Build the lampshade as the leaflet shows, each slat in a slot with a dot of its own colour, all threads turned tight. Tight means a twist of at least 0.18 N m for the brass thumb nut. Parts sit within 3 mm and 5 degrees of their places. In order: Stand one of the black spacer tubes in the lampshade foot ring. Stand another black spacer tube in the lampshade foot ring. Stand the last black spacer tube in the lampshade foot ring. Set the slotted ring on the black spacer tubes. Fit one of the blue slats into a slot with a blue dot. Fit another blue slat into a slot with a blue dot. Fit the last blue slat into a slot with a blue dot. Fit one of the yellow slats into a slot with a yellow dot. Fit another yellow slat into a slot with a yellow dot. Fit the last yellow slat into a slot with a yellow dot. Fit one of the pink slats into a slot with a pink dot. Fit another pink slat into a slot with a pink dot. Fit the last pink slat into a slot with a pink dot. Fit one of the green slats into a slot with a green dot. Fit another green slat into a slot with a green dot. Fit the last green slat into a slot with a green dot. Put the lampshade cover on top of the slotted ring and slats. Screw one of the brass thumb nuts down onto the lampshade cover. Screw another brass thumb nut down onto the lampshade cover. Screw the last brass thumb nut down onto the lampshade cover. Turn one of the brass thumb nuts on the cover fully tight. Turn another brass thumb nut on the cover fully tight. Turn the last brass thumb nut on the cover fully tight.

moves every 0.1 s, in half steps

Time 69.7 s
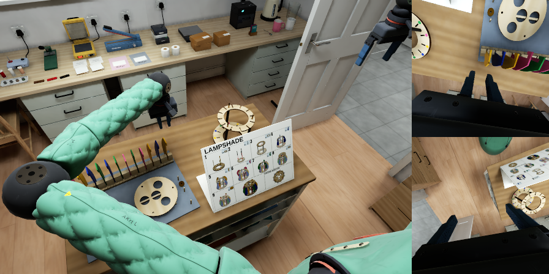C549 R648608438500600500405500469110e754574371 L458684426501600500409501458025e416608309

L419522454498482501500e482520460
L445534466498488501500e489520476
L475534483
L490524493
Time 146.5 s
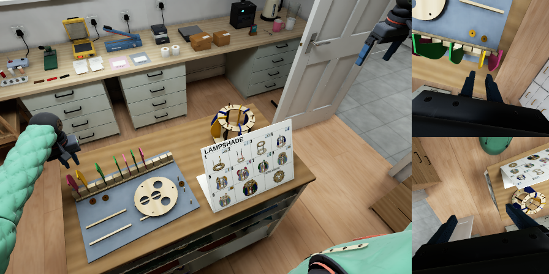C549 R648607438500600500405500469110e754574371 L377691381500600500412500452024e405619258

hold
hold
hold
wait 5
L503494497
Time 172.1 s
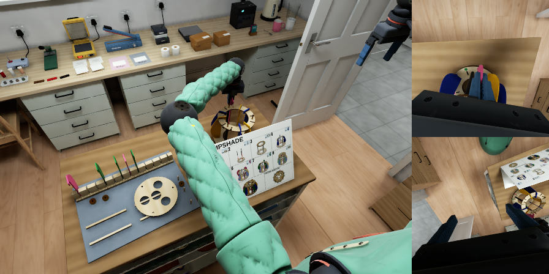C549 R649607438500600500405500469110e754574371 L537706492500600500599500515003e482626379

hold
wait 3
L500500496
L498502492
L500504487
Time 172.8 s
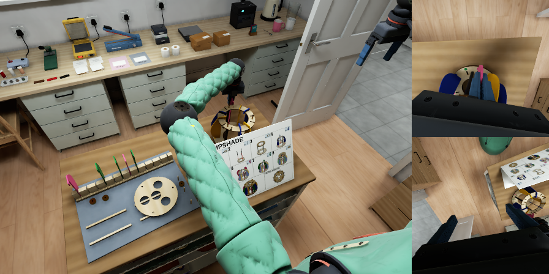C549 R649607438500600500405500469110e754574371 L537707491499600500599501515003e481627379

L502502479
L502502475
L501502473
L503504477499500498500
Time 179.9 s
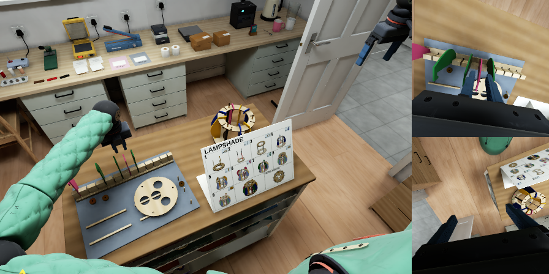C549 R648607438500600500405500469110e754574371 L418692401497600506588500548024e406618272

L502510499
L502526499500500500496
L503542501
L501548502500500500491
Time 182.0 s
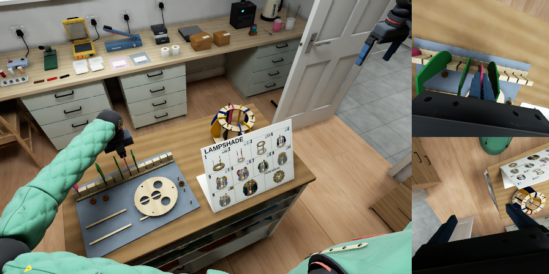C549 R648607438500600500405500469110e754574371 L417701401498600506588499548003e406621273

L505386496e502470504
L504374498e503464512
L502368499e504466514
L504366500498498501500e505466515
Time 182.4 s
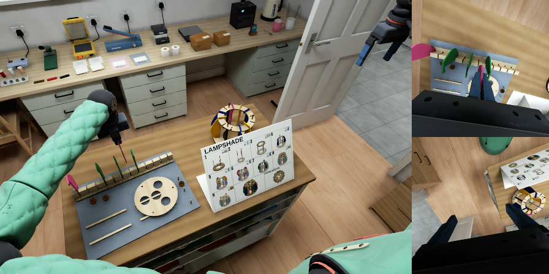C549 R648607438500600500405500469110e754574371 L418677401498600507588499548003e406615271

L526384508498488501500e507466530
L552406518498474501500
L588442532497456499500
L611478541497444499500e517478585
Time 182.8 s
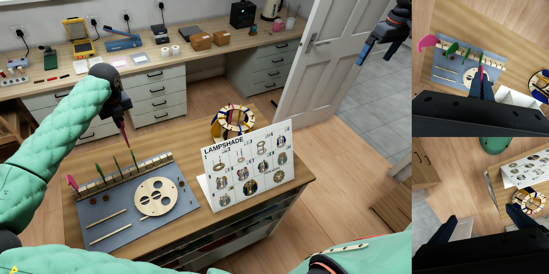C549 R648607438500600500405500469110e754574371 L427658405497600505578500562003e407608277

L627498547497436499500e522476596
L627500547499436498500e526478598
L627500545498436496500e530478598
L626500543500436496500e534484603
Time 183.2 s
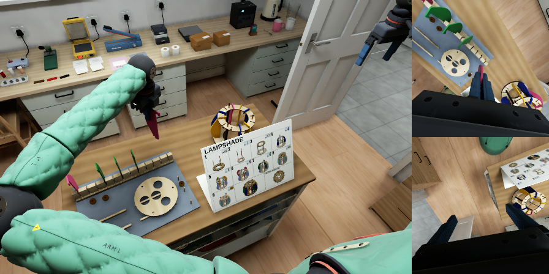C549 R648607439500600500405500469110e754573371 L453659415496600501543500590003e412603294

L627500545500434496500e539484603
L627500545500436496500e544482605
L625500546501436497500e548486603
L625500546501436497500e551488602
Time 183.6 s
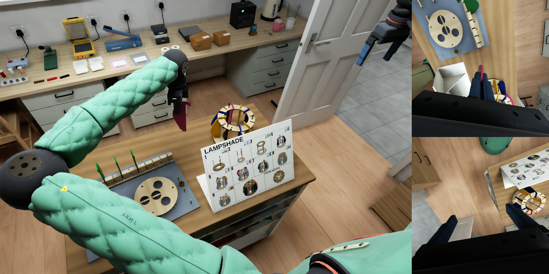C549 R648607438500600500405500469110e754574371 L478659424498600500499500600003e419599312

L627502547500434496500e559486605
L626502548500434496500e563488603
L620508546501434497500e565492598
L609520540501438497500e564498591
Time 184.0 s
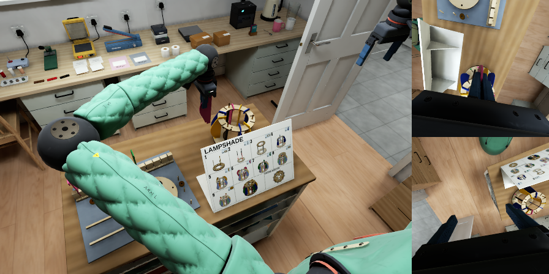C549 R649607439500600500405500469110e754574371 L504660435500600499454500589003e431596331

L575556525501458497500e545522569
L542590514502480499500e527542549
L514618502502494499500e515562537
L502622499e509566529
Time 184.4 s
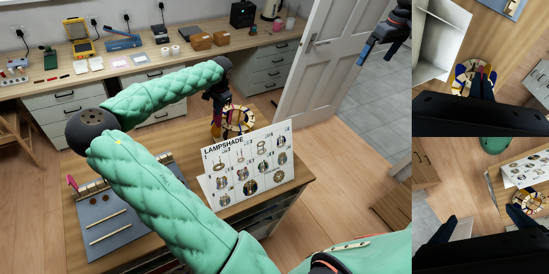C549 R649608438500600500405500469110e754573371 L516677439500600500437500578003e437601341

L498614496e510560526
L501608497e512558525
L504584498e514552525
L504560500e511540519
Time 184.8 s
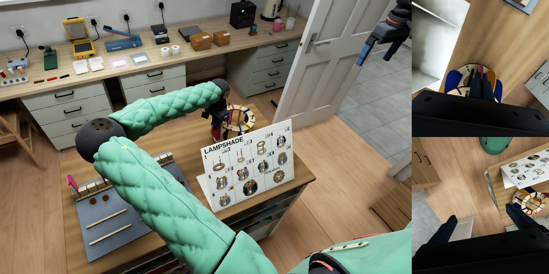C549 R649607438500600500405500469110e754574371 L516700439501600500437501578003e438612344

L503538501e514530520
L502528499e512522516
L499512498
hold
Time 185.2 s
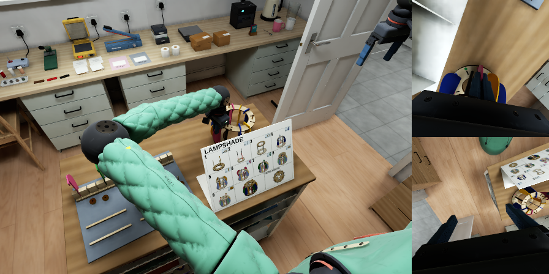C549 R649608438500600500405500469110e754574371 L517706440501600500437500578003e438615345

hold
hold
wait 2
L497498497
L496498495
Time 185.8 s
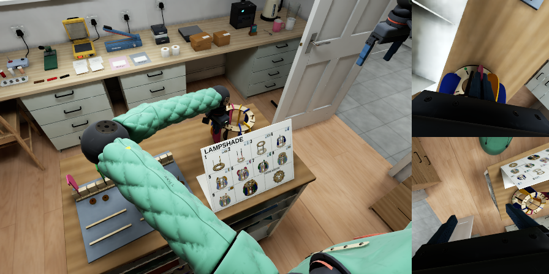C549 R649607438500600500405500469110e754574371 L517706440501600500437500578003e438615345

hold
L498496496
hold
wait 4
L501500497
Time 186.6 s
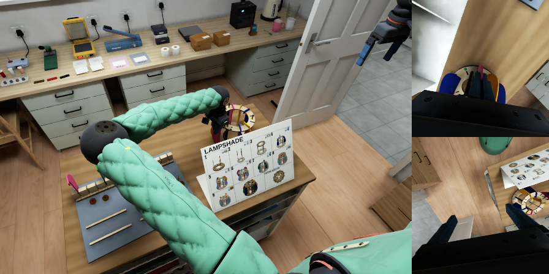C549 R649607438500600500405500469110e754574371 L516706440501600500437500578003e438615345

L504502498
L510504502
L512502508
L516502510
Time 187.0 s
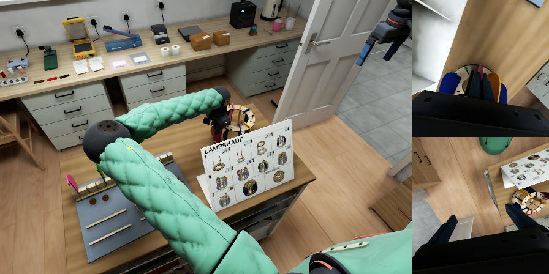C549 R649607438500600500405500469110e754574371 L518707441501600500437500578003e440616347

L517502512
L515504509
L511506506
L506508504
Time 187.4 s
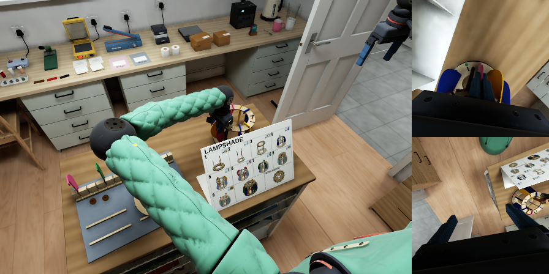C549 R649608438500600500405500469110e754574371 L521709443501600500437500578003e442617350

L502508499
hold
hold
hold
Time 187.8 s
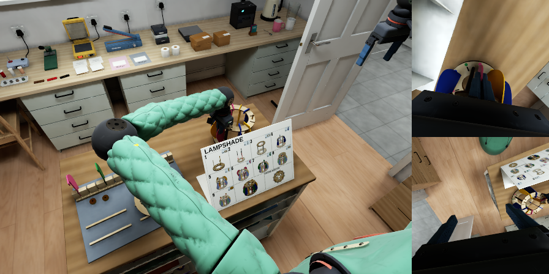C549 R649607438500600500405500469110e754574371 L522710443500600500437500578003e443618350

hold
L499500498
L499504498
L499506498
L499504498
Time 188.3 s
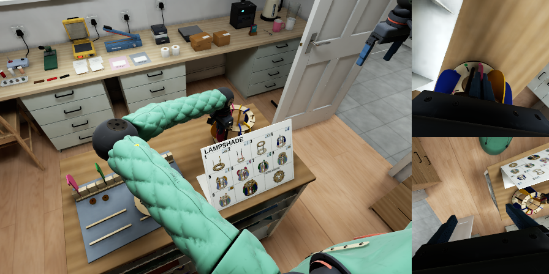C549 R649607438500600500405500469110e754574371 L522711443500600500437500578003e443618350

L499502498
hold
hold
L499498498502500499515
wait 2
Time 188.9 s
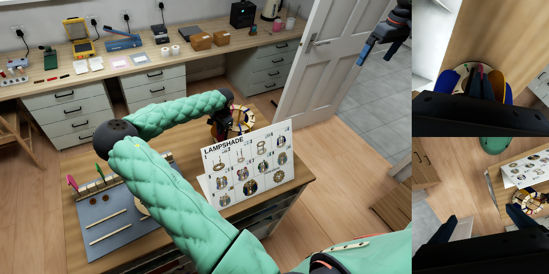C549 R649607438500600500405500469110e754574371 L522712443500600500437500578006e443619350

hold
hold
L500496496
hold
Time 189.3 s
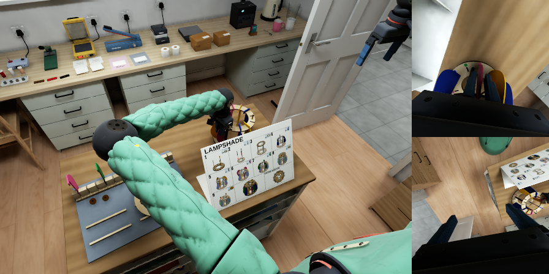C549 R649607438500600500405500469110e754574371 L522712443501600500437500578018e443619350

hold
hold
L499474498e508492507
L499448498e507478506
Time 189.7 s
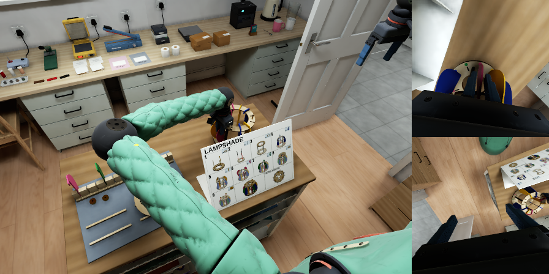C549 R649607439500600500405500469110e754574371 L522709444501600501437500578018e443618350

L497414497e505464502
L492396493e499460494
L471388485500494500500e485458476
L443408471500486500500e470464459
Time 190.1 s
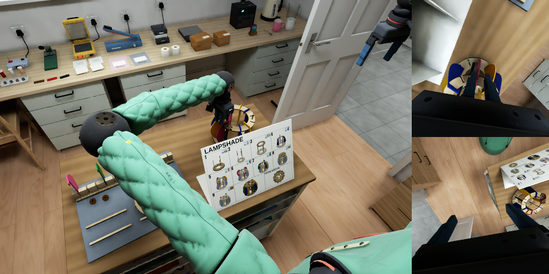C549 R649607438500600500405500469110e754574371 L518689442500600501435500576018e440608346

L407442457499476498500e451482437
L387472446499470498500e444498427
L374492441499466498500e439508416
L379496443502468499500e447508419
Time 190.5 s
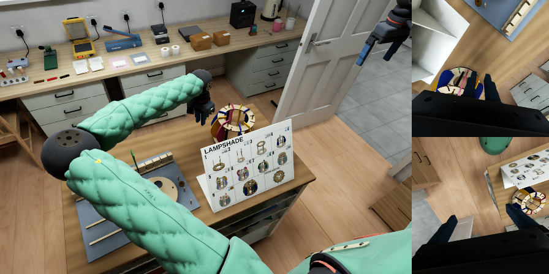C549 R648607438500600500405500469110e754573371 L495683432502600501420500561018e427605329

L379500443500468500500e452510419
L381498443500468500500e455512417
L377496442500468500500e458514414
L376498441502468499503e460520413
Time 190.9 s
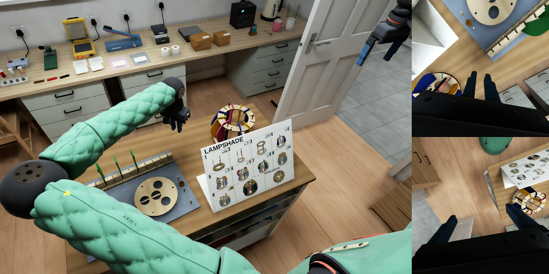C549 R649608438500600500405500469110e754574371 L470683420501600502409500541018e416606308

L378500442502468499500e467520418
L378498442500468500500e473514422
L377500442501468502500e477514422
L380496445501468502500e481516430
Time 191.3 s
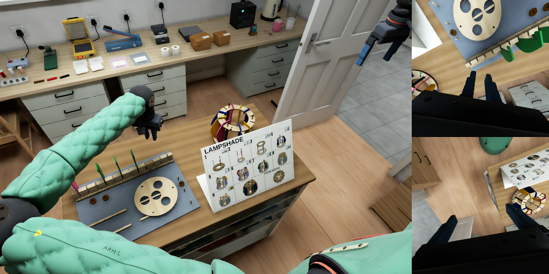C549 R648607438500600500405500469110e754574371 L445684409501600504402500519021e410609288

L379496443501468502500e483516431
L377496442500468500500e486516432
L378498442502468499500e489518439
L379498443503468501500e493514446
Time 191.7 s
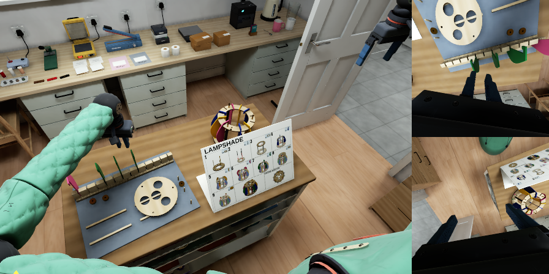C549 R648607438500600500405500469110e754574371 L420684397501600505400501496021e406613271

L381498443501468502500
L381496443501468502500
L379496443501466502500
L379496443501466502503e499508465
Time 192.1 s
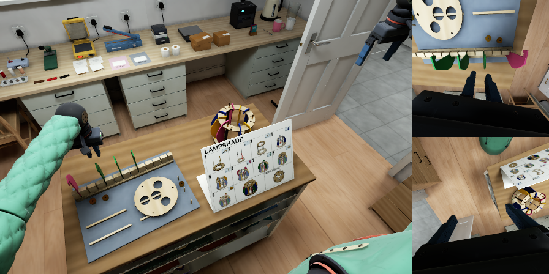C549 R648607438500600500405500469110e754574371 L395684386499600505404500473021e405616258

L381498443501466502500e500504471
L387502446501468502500e500508480
L409518456501476502500e499510494
L435532468501484502500e499508507
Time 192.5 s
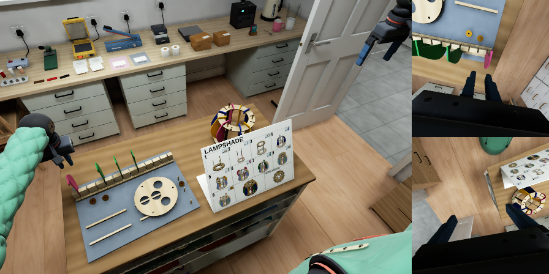C549 R648607438500600500405500469110e754574371 L373687376498600506411500454021e405618250

L465534481501490502500
L488524492
L501512497
hold
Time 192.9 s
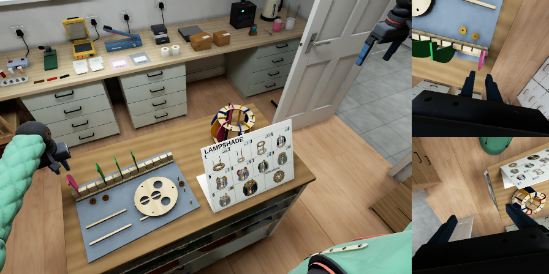C549 R648607438500600500405500469110e754574371 L370692375497600506412500452024e405620250

hold
hold
hold
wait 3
L506494499
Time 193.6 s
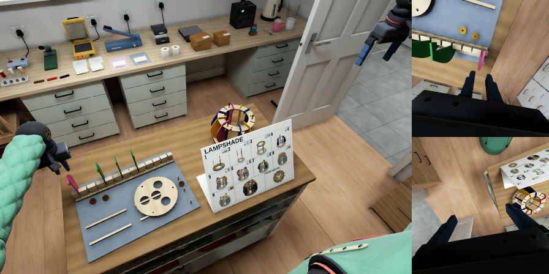C549 R648607438500600500405500469110e754574371 L370692375497600506412500452024e405620250

L507494501
hold
hold
hold
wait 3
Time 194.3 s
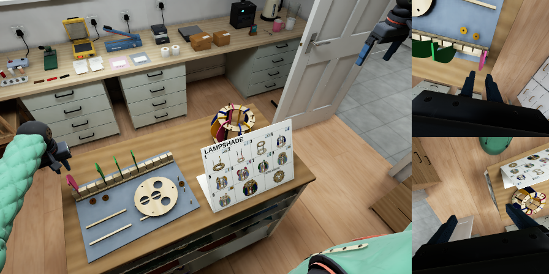C549 R648607438500600500405500469110e754574371 L370692375497600506412500452024e405620250

L504510498
L504526498500500500496
L502542499
L500546500500500500491
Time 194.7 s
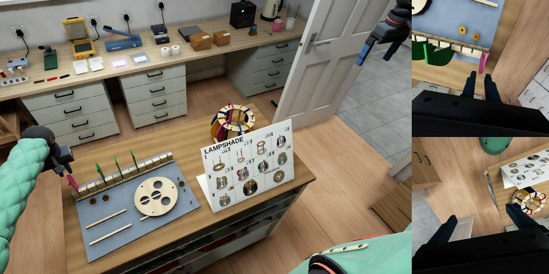C549 R648607438500600500405500469110e754574371 L370698375497600506412500452015e405621251

L500552500
L503552501
L503538501
L503524501e500496529
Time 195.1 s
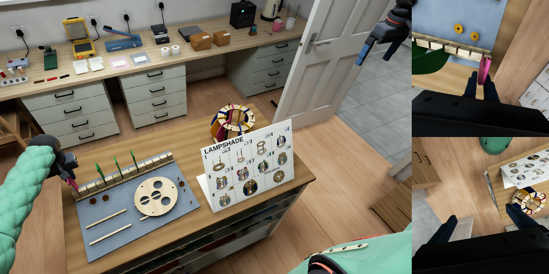C549 R648607438500600500405500469110e754574371 L370709376497600505412500452015e405623253

Le499496522
L504496498500500500497
L503496497500500500500
L501498497500500500485
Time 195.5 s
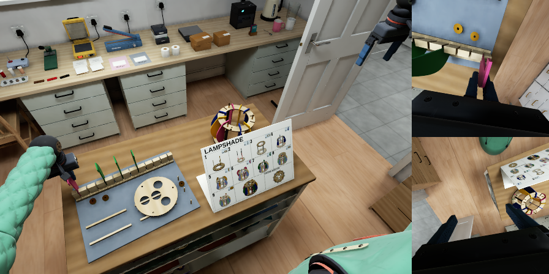C549 R648607438500600500405500469110e754574371 L370709376497600505412500452004e405622254

L502496499
hold
hold
L503474497
L505450496
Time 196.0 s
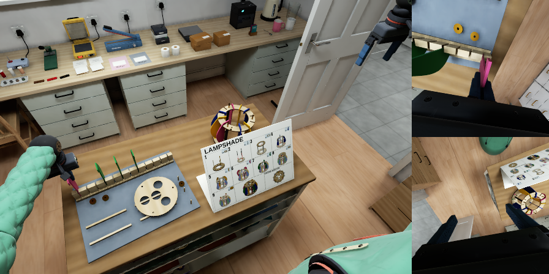C549 R648607438500600500405500469110e754574371 L370708376497600505412500452003e405622253

L504424494
L506408493
L505390496e502478499
L504378498e502474504
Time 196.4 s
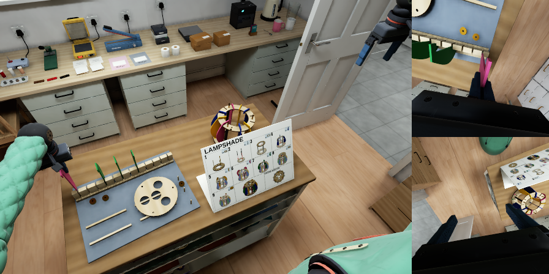C549 R648607438500600500405500469110e754574371 L370691375497600506412500452003e405620249

L504372500e501472513
L507370501500502500500
L520374506500506500500
L544388515500514500500
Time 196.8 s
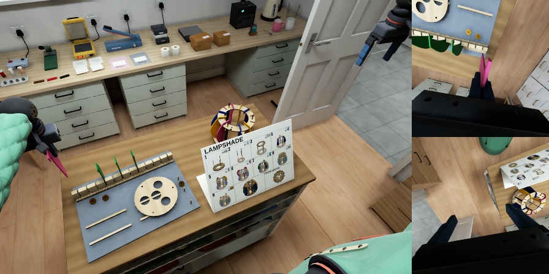C549 R648607438500600500405500469110e754574371 L372665375497600506412501453003e405615249

L581428528500526500500
L608466538500538500500e500482538
L624492544500544500500e500480544
L627496547500544500500e501480546
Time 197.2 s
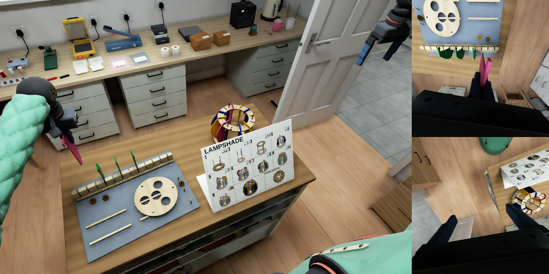C549 R648607438500600500405500469110e754574371 L391656383498600507403500476003e405612253

L626500543500544500500e502484552
L626498543502544499500e503484558
L626498543502544499500e504484566
L626498543502542499500e506482570
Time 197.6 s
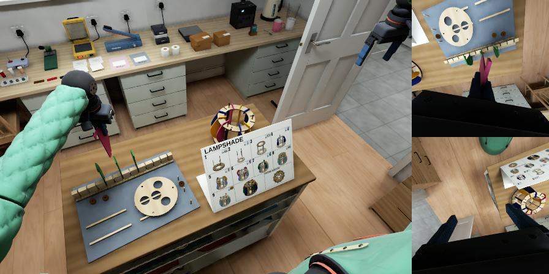C549 R648607438500600500405500469110e754574371 L417656392500600507400500507003e406609262

L626500543499542498500e508478575
L627498545501544497500e511480581
L627498545502544499500e513484585
L627498545502544499500e516480587
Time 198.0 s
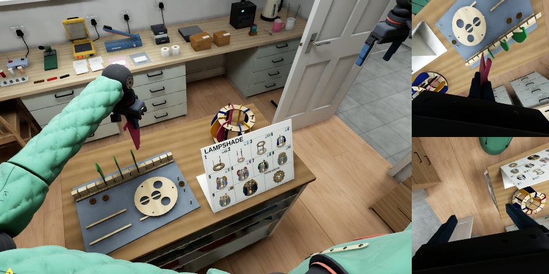C549 R648607438500600500405500469110e754574371 L442657402503600507407500537003e408605275

L626498543502544499500e520478592
L626498543499544498500
L625498541500544500500
L623498542502542499500e534484601
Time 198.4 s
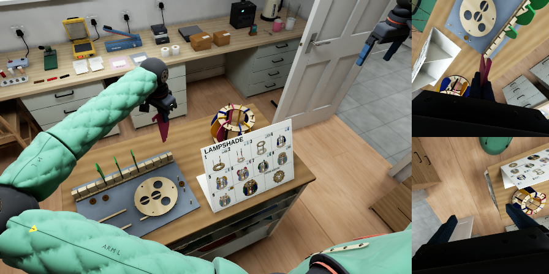C549 R648607438500600500405500469110e754574371 L468657411505600505423500564003e412601292

L624498544501542497500e536486602
L623498542501542497500e542488606
L625500541502544499500e548492610
L622498540502544499500e554494607
